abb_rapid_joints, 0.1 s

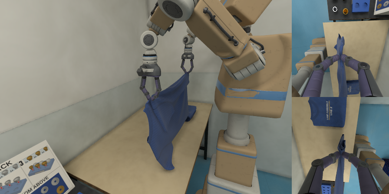R joints 144 39 -129 114 -72 33 -24, 361 -312 482, 6 0 -100, -100 -1 -6, 1, tips 0 -7 146, 0 10 147. L joints 146 40 -130 116 -71 33 -22, 355 315 483, 6 0 -100, 100 0 6, 1, tips 0 9 146, 0 -9 147. Torso joints 686. Base. Camera 54 862 692, 49 -82 -31, -87 -49 -9
T_ROB_R: MoveAbsJ [144.2,39.5,-128.6,113.7,-72.4,32.8,-24.4], vmax, fine, tool0;
T_ROB_R: g_MoveTo 1.2;
T_ROB_R: Set_thumb [0.0,-7.4,145.8];
T_ROB_R: Set_index [0.0,10.5,146.6];
T_ROB_L: MoveAbsJ [146.1,39.9,-130.3,115.9,-71.0,32.8,-22.3], vmax, fine, tool0;
T_ROB_L: g_MoveTo 1.0;
T_ROB_L: Set_thumb [0.0,8.5,145.9];
T_ROB_L: Set_index [0.0,-9.1,146.7];
Set_torso [685.8];
Set_base [0.0,0.0,0.0];

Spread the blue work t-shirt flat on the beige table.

T_ROB_R: MoveAbsJ [140.8,38.7,-129.3,111.4,-70.4,29.0,-24.9], vmax, fine, tool0;
T_ROB_R: g_MoveTo 0.0;
T_ROB_R: Set_thumb [0.0,16.6,132.2];
T_ROB_R: Set_index [0.0,-23.5,125.7];
T_ROB_L: MoveAbsJ [143.6,39.2,-132.2,114.1,-67.8,29.1,-22.6], vmax, fine, tool0;
T_ROB_L: g_MoveTo 0.0;
T_ROB_L: Set_thumb [0.0,-15.5,132.2];
T_ROB_L: Set_index [0.0,24.0,125.1];
Set_base [0.0,0.1,0.0];
